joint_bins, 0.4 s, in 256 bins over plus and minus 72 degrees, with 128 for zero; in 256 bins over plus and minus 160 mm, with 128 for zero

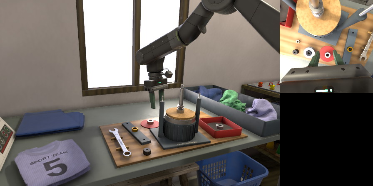R joints -19 64 51 1 72 6, 685 148 126, -14 -3 -99, -22 97 0, 45. Torso joints 501. Base. Camera -19 618 423, 85 -45 -28, -47 -88 2

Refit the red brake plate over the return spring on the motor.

128 139 124 126 110 110 104 128 128 128 128
